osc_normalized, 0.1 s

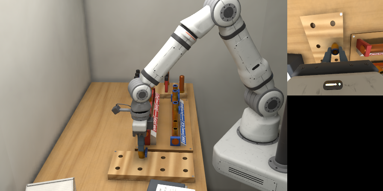R 362 376 76, 0 0 -100, 54 -84 0, 23. Base. Camera -246 1136 749, 55 -71 -43, -80 -61 -2

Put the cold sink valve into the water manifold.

[0.000, 0.001, 0.033, 0.000, 0.000, 0.000, 0.73, 0.000, 0.000, 0.000]
